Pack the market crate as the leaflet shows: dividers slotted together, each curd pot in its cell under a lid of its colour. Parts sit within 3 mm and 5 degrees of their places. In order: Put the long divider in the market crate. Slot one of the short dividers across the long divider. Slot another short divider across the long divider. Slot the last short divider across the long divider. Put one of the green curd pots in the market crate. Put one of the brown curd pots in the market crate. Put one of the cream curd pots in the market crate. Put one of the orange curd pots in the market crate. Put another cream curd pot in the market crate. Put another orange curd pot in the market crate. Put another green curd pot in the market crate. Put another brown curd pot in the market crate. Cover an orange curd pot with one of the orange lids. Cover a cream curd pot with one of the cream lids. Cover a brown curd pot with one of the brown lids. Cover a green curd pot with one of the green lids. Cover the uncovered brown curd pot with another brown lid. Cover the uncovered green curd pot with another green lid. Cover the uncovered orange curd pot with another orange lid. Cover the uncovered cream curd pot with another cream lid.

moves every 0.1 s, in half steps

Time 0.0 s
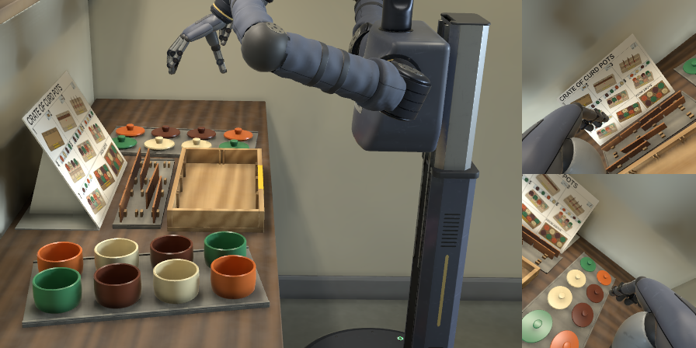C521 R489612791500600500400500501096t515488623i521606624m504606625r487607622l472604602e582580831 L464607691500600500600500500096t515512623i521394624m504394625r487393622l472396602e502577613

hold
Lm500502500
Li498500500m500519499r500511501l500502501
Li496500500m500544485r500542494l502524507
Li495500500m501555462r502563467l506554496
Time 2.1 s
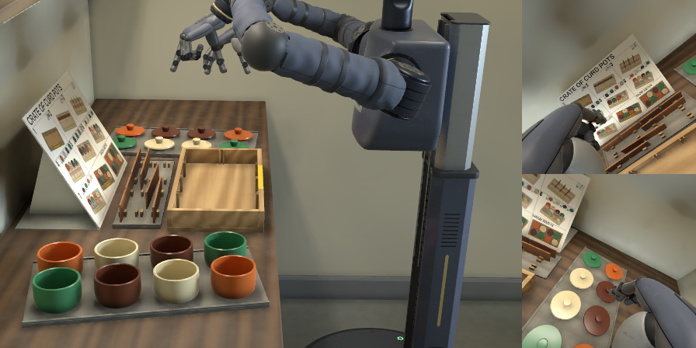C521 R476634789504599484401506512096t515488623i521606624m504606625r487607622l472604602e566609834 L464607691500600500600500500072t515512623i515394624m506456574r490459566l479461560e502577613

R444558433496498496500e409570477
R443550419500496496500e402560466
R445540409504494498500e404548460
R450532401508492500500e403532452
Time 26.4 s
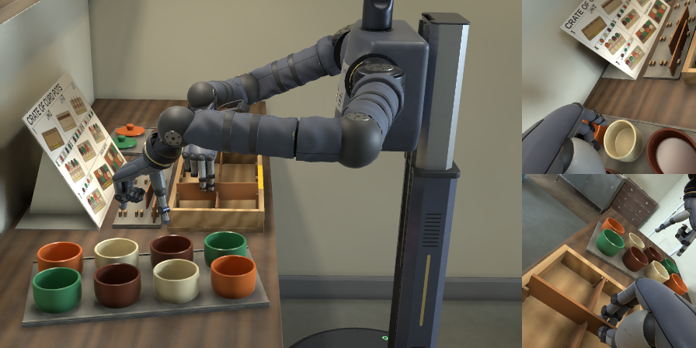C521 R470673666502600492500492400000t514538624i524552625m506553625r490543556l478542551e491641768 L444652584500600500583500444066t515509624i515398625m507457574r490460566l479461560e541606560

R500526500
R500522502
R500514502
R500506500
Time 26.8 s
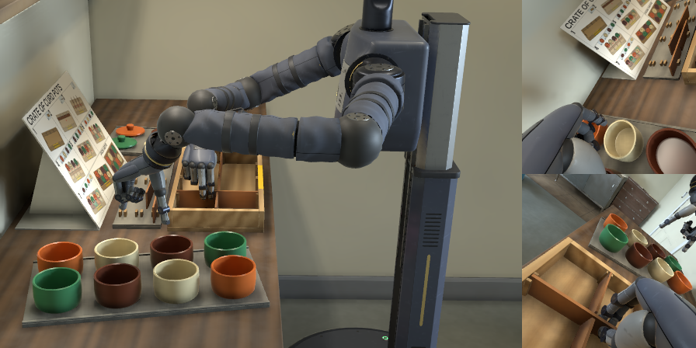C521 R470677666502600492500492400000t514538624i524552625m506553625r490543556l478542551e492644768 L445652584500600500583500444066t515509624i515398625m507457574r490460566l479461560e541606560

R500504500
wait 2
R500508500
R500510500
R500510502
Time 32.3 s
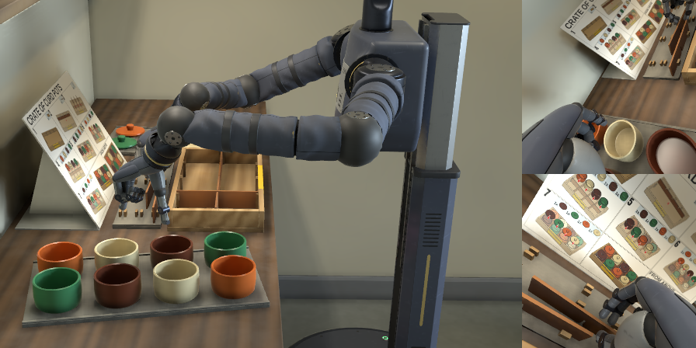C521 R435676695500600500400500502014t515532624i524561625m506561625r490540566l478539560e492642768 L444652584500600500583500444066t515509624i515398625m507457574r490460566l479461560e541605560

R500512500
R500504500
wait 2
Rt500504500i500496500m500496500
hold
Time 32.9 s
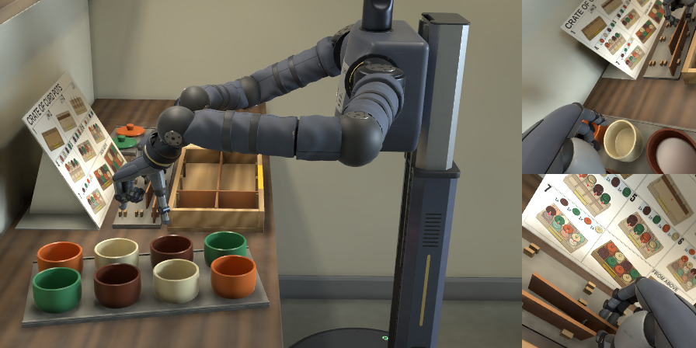C521 R435678695500600500400500502012t515533624i524561625m506560625r490540566l478539560e492643768 L444652584500600500583500444066t515509624i515398625m507457574r490460566l479461560e541605560

Rt500504500i500495500m500496500
Rt500504500i500495500m500496500
Rt500504500i500495500m500496500
Rt500504500i500495500m500496500
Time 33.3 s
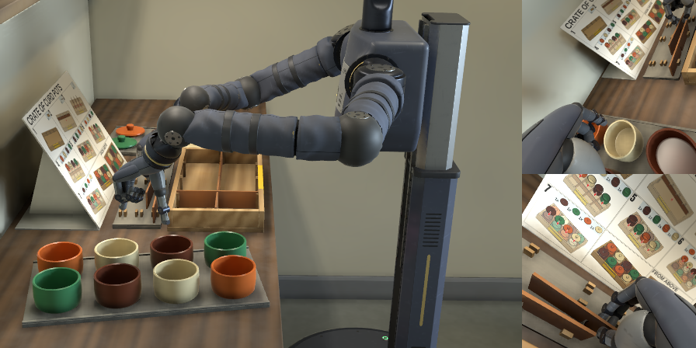C521 R435678695500600500400500502002t515538624i524555626m506555625r490540566l478539560e492643768 L444652584500600500583500444066t515509624i515398625m507457574r490460566l479461560e541605560

Rt500501500i500499500m501500500
Rt501505498i499498499m500499499l501500499
Rt501511496i498496498m500497498r500500497l501500497
Rt501513495i498494497m499495497
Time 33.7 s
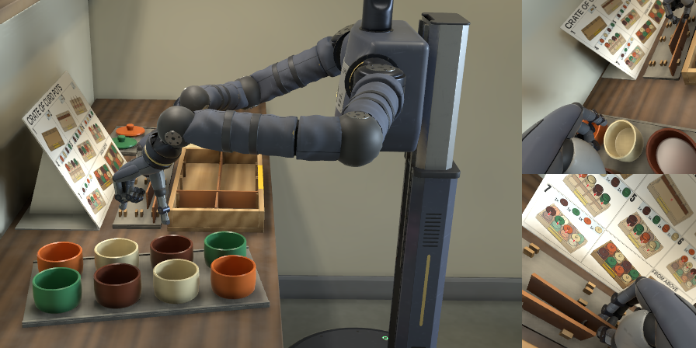C521 R435678695500600500400500502001t515539624i524554626m506554625r490540565l479539559e492643768 L444652584500600500583500444066t515509624i515398625m507457574r490460566l479461560e541605560

R502494500r500500497
R502484500i499493497m499494497r500500497l501501497
R500474500
R500468500i499493498r500500497
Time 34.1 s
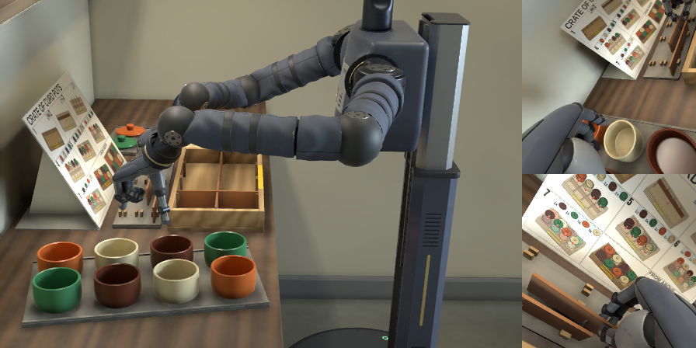C521 R435675695500600500400500502000t515539624i524554625m506554625r490540561l479540555e491642768 L444652584500600500583500444066t515509624i515398625m507457574r490460566l479461560e541605560

R504456500502494500500r500501497l500500498
R512444501500482500500e491470518
R520444503500472500500r500501497l500500498
R524456503500466500500
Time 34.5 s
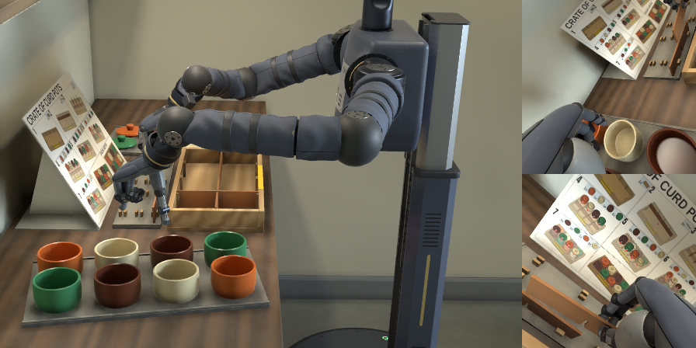C521 R437664695500600500401500490000t515539624i524553626m506554625r490541558l479540553e490637771 L444652584500600500583500444066t515509624i515398625m507457574r490460566l479461560e541605560

R526472501500462500500
R526480499500462500500r500501499l500501499
R528486500500462500500
R528490500500462500500
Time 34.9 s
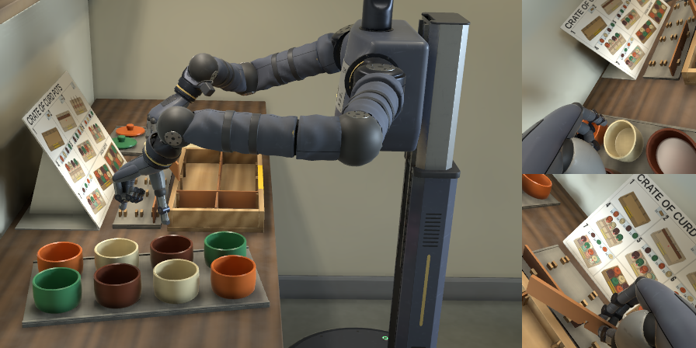C521 R443659695499600501407499462000t515539624i524553626m506554625r490542557l478541551e491635778 L444652584500600500583500444066t515509624i515398625m507457574r490460566l479461560e541605560

R528492500500462498500r499501499l500501499
R528494498498462498500
R528496498498460500500
R528500498500460500500
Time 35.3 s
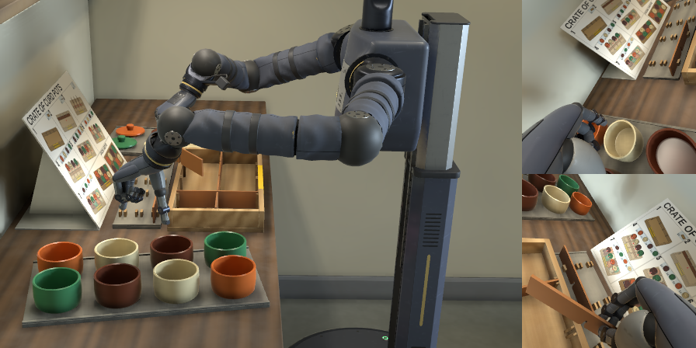C521 R449658695499600500422500437000t515539624i524553626m506554625r489543556l478542551e493635783 L444652584500600500583500444066t515509624i515398625m507457574r490460566l479461560e541605560

R528500498500462500500
R530500496500462498500
R530500496500462498500
R528500496500462500500
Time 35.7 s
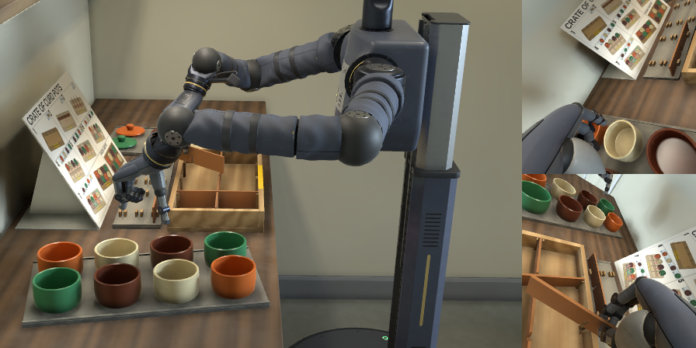C521 R456658694500600500444500417000t515539624i524553626m506554625r489543556l478542550e494635786 L444652584500600500583500444066t515509624i515398625m507457574r490460566l479461560e541605560

R530502496500462500500
R532502496500462498500
R532502496500462498500e500496506
R530502496498462500500
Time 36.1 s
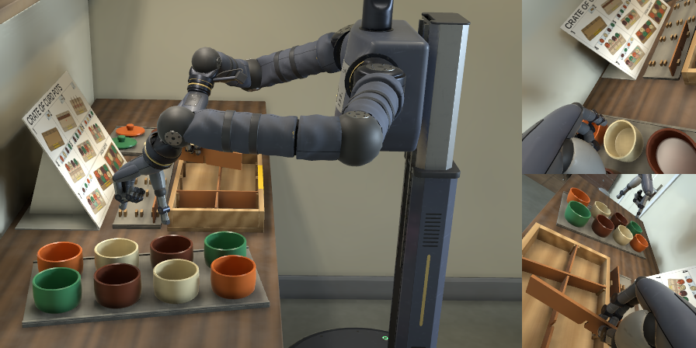C521 R462659693500600501470500405000t515539624i524553626m506554625r489543556l478542550e495635787 L445652584500600500583500444066t515509624i515398625m507457574r490460566l479461560e541605560

R530502494500462500500
R532504494500464498500
R526508495500470498500
R518510497500480500500
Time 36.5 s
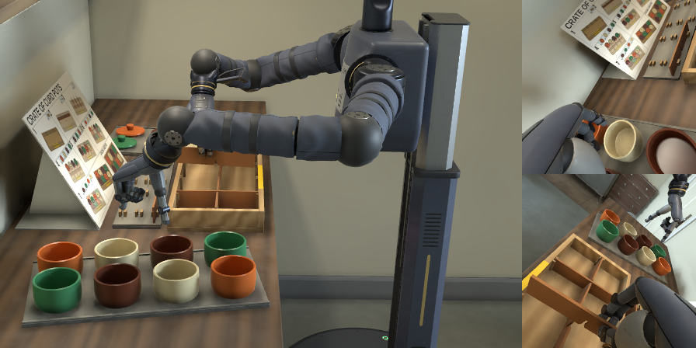C521 R469660692500600500496500400000t515539624i524553626m506554625r489543556l478542550e494635786 L445652584500600500583500444066t515509624i515398625m507457574r490460566l479461560e541605560

R510508499500490500500
hold
R502500500
hold
hold
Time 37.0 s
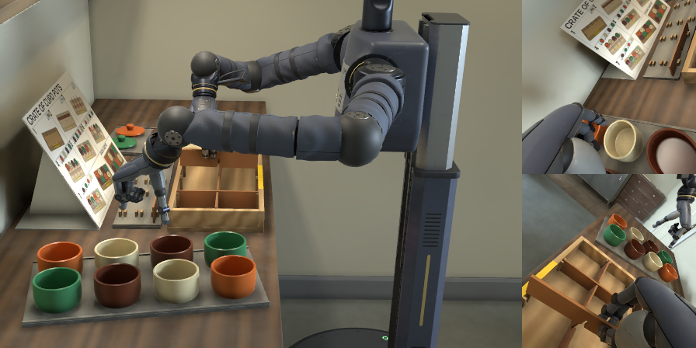C521 R470661692500600500501500400000t515539624i524553626m506554625r489543556l478542550e495636786 L444652584500600500583500444066t515509624i515398625m507457574r490460566l479461560e541605560

R500500502498500498500
R500502502494500496500
R498510502492502494500
R498518500492504494500
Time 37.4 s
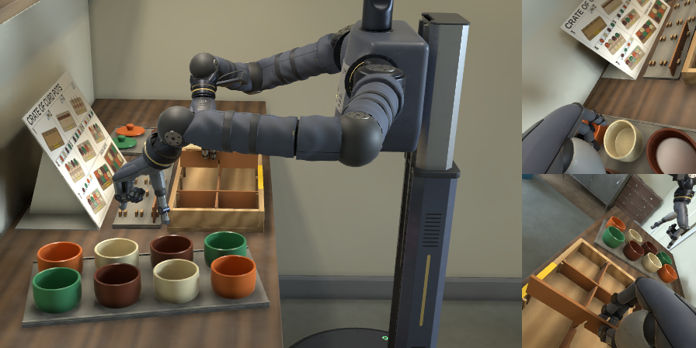C521 R470662692503600497500497400000t515539624i524553626m506554625r489543556l478542550e496637787 L444652584500600500583500444066t515509624i515398625m507457574r490460566l479461560e541605560

R500522500494502494500
R500520500498500494500
R500518500500500496500
R500516500
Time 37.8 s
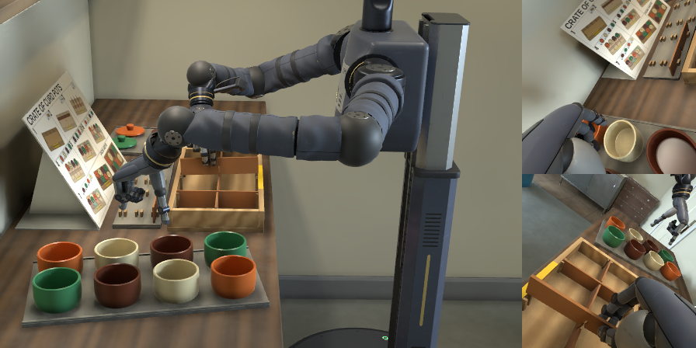C521 R470666691507600495499495400000t515539624i524553626m506554625r489543556l478542550e497640787 L444652584500600500583500444066t515509624i515398625m507457574r490460566l479461560e541605560

R496512502
R494506502
R498504500i498493497m500495498
R502508500500500504500
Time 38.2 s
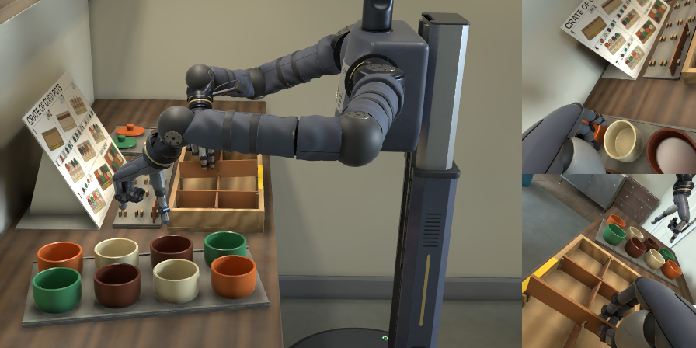C521 R470668692507600495499495400000t515539624i524553625m506554625r489543556l478542550e498641787 L444652584500600500583500444066t515509624i515398625m507457574r490460566l479461560e541605560

R504514500500500506500
R504514500500500506500
R502510500
hold
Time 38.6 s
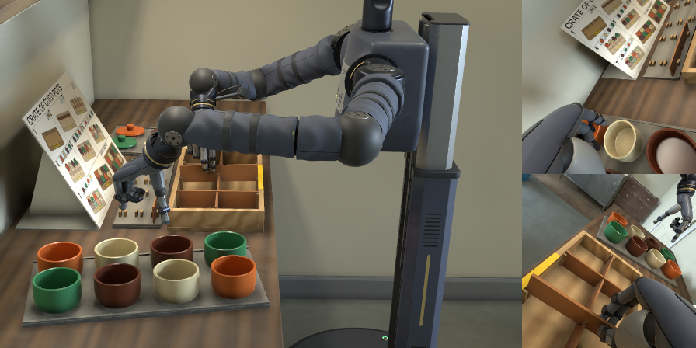C521 R470671692503600494499494400000t515539624i523553625m506554625r489543556l478542550e499643788 L445652584500600500583500444066t515509624i515398625m507457574r490460566l479461560e541605560

hold
hold
R502508500
R502520502
R500528502
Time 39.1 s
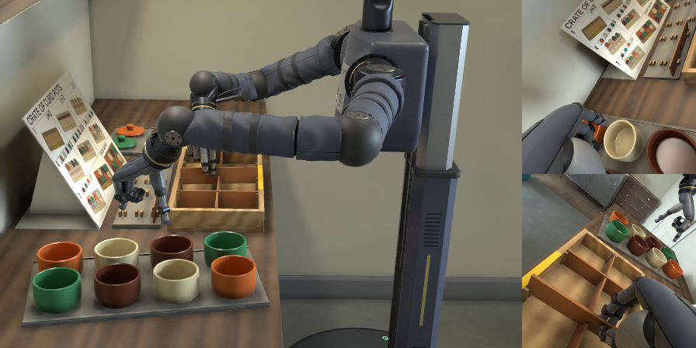C521 R470673692503600495499495400000t515539624i523553625m506554625r489543556l478542550e499643788 L444652584500600500583500444066t515509624i515398625m507457574r490460566l479461560e541605560

R500528500
R500522500
R500514500
R500508500
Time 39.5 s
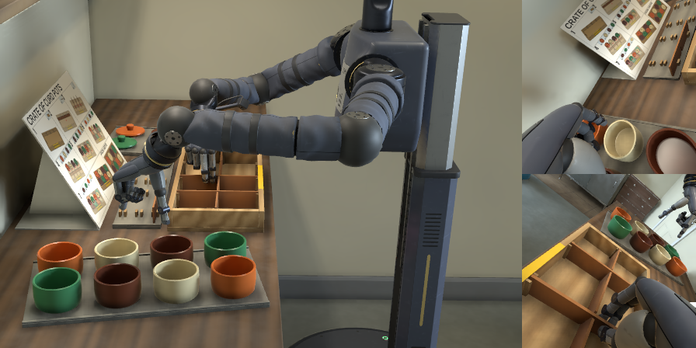C521 R470677692503600494499494400000t515539624i523553625m506554625r489543556l478542550e501646788 L445652584500600500583500444066t515509624i515398625m507457574r490460566l479461560e541605560

hold
hold
R500508500
R500512500
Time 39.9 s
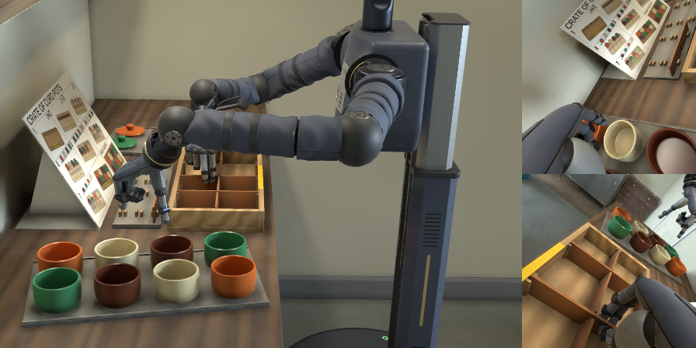C521 R470677691503600494499494400000t515539624i523553625m506554625r489543556l478542550e501646788 L445652584500600500583500444066t515509624i515398625m507457574r490460566l479461560e541605560

hold
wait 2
Rt501506498i499497498m500498499
Rt500501500i500500501m500499500
Rt500499500i500502500m500502500
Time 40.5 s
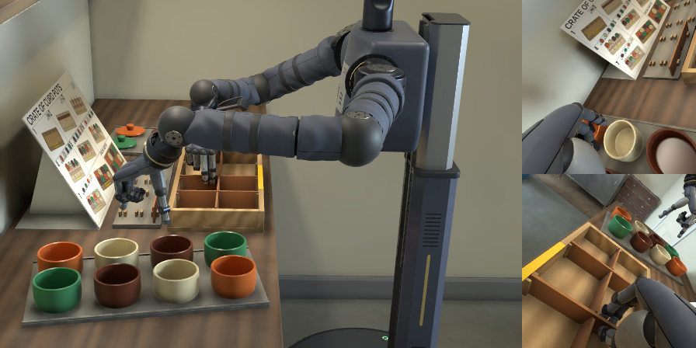C521 R470678691503600494499494400001t515538624i523554626m506554625r489543556l478542550e501646788 L445652584500600500583500444066t515509624i515398625m507457574r490460566l479461560e541605560

Rt500497500i500503500m500503500
hold
hold
Ri500503500m500502500r500498502l500499501
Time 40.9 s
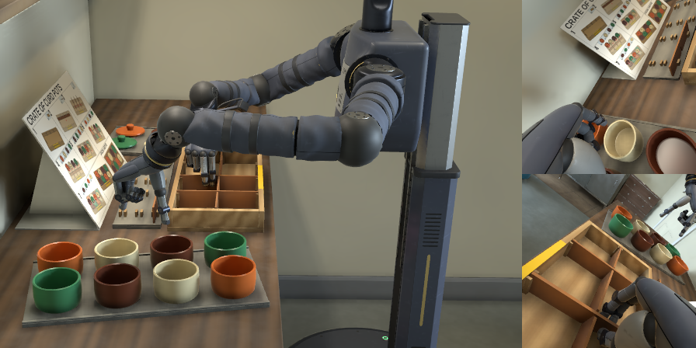C521 R470679692503600494499495400006t515536624i523557625m506557625r489543556l478542550e501646788 L445652584500600500583500444066t515509624i515398625m507457574r490460566l479461560e541605560

Rt500499500r500498506l501498505
R500492500r500500505l501499504
R500478500t500499501m500501501r500500504l500500505
R498464500500506500500l500499504
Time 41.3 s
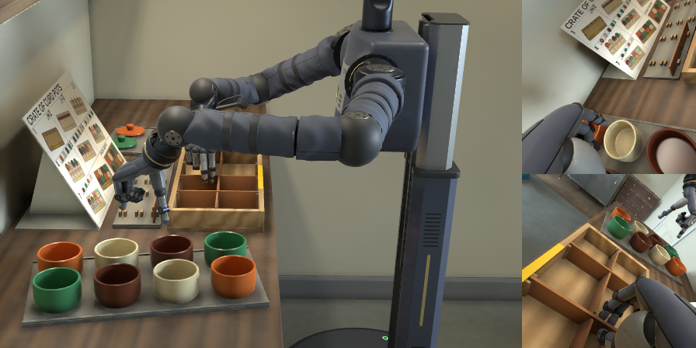C521 R470676691503600494499494400009t514535624i523559625m506559625r490541562l478540556e501645788 L444652584500600500583500444066t515509624i515398625m507457574r490460566l479461560e541605560

R492454496500514500500r500500502l501499504
R484458491502522500500i501500500r500500502
R479472487502530500500r500500502
R475484485502536500500r500500502l500500501
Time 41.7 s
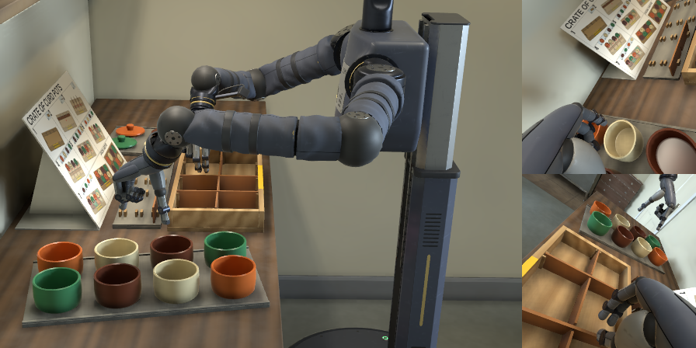C521 R466668689502600495480496402009t514535625i524559625m506559625r490541564l479539559e498642786 L444652584500600500583500444066t515509624i515398625m507457574r490460566l479461560e541605560

R475490483502538500500
R477494485500538500500
R477496485500538500500r500499501
R477496485502538500500e489494479
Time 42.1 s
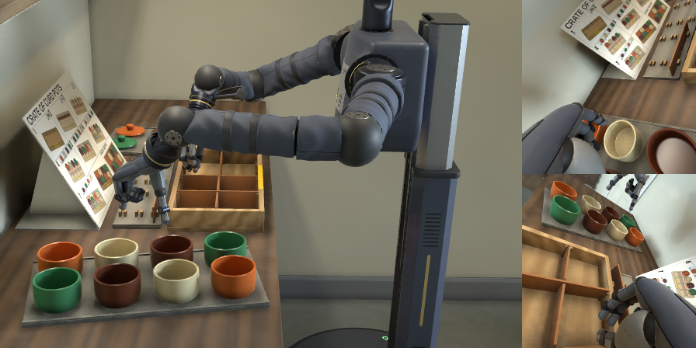C521 R461667686501600495453497412009t515535625i524559625m506559625r490541565l478539560e496642783 L444652584500600500583500444066t515509624i515398625m507457574r490460566l479461560e541605560

R475496485502538500500
R475498485502536500500
R475500485502536500500
R475500485502538500500
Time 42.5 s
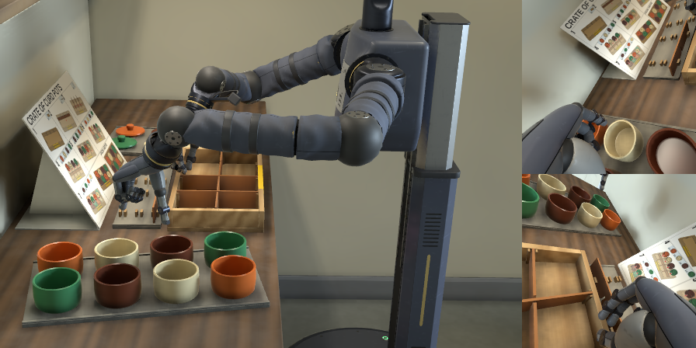C521 R455667683501600497430498429009t515535625i524559625m506559625r490540566l478539560e494641777 L444652584500600500583500444066t515509624i515398625m507457574r490460566l479461560e541605560

R475500487502538500500
R477500485502536500500
R477500485502536500500
R475500485502538500500
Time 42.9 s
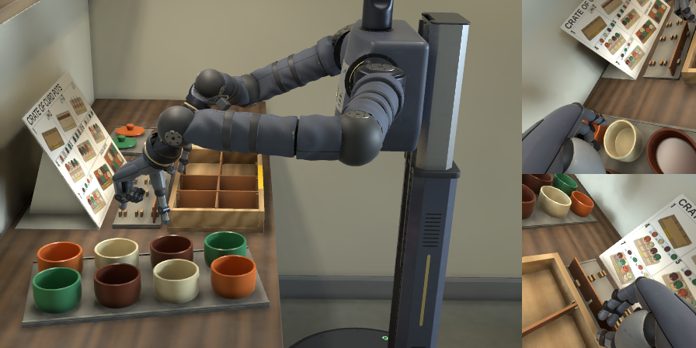C521 R450667679500600498413499451009t515535625i524559625m506559625r490540566l478539560e492642769 L444652584500600500583500444066t515509624i515398625m507457574r490460566l479461560e541605560

R475502485502538500500
R477502485502536500500
R475502485502536500500
R475504485502536500500
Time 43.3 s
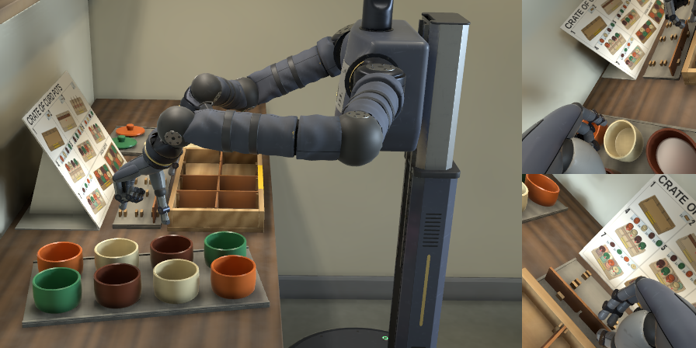C521 R444667676500600499403500477009t515535625i524559625m506559625r490540566l478539560e490642759 L444652584500600500583500444066t515509624i515398625m507457574r490460566l479461560e541605560

R477506485502536500500
R483506489502530502500
R488508493502520502500e495492476
R492508498502510500500
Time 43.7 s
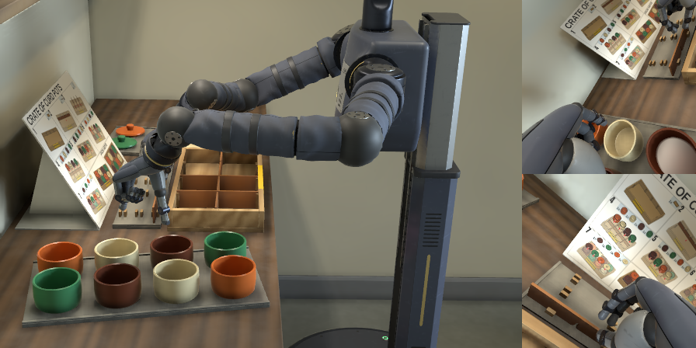C521 R440669674500600500400500496009t515535625i524559625m506559625r490540566l478539560e489641750 L445652584500600500583500444066t515509624i515398625m507457574r490460566l479461560e541605560

hold
R500500500
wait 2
R500510500
R500522500
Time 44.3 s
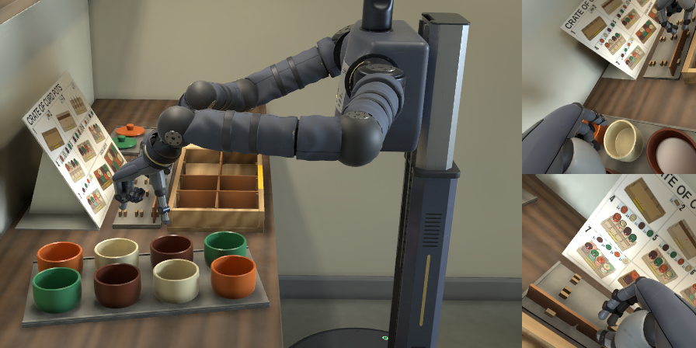C521 R440670673500600500400500497009t515535625i524559625m506559625r490540566l478539560e489640750 L445652584500600500583500444066t515509624i515398625m507457574r490460566l479461560e541605560

R500530502498502500500
R500532502
R500528500
R500522500
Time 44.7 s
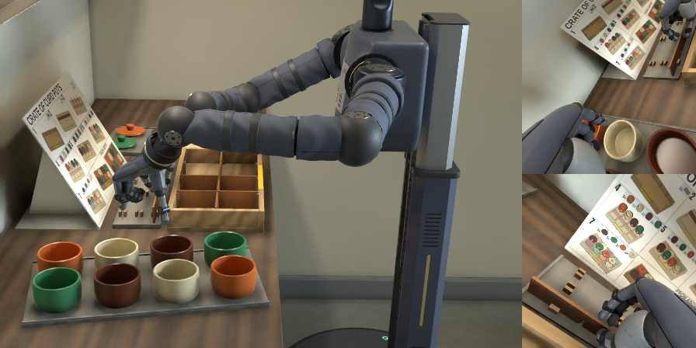C521 R440676674500600500400500498009t515535625i524559625m506559625r490540566l478539560e491644750 L444652584500600500583500444066t515509624i515398625m507457574r490460566l479461560e541605560

R502514500
hold
hold
R500498500
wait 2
Rt500506500i500495500m500495500
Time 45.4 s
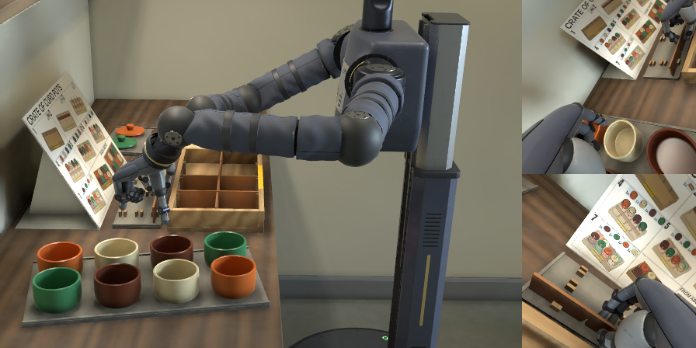C521 R440678674500600500400500498009t515535625i524559625m506559625r490540566l478539560e491645750 L444652584500600500583500444066t515509624i515398625m507457574r490460566l479461560e541605560

hold
Rt500506500i500495500m500494500
Rt500502500i499495500
Rt501507497i499498499m500497498
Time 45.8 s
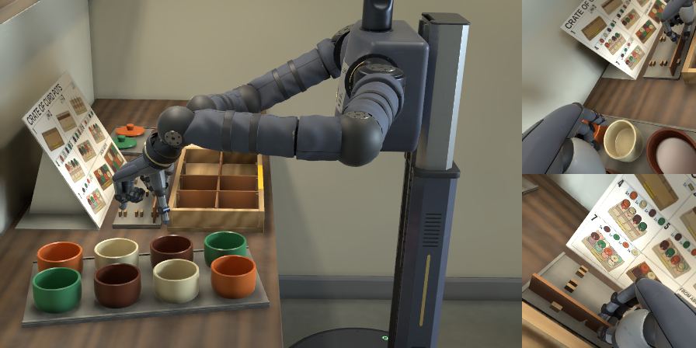C521 R440678674500600500400500498001t514538625i524555626m506554626r490540566l478539560e491645750 L445652584500600500583500444066t515509624i515398625m507457574r490460566l479461560e541605560

Rt502512496i498496498m500496497r500500497l501500498
Rt502516494i498495497m499495496
Rm499494497r500500497l501501497
R500494500i499494498m499493497r500500497l501501497
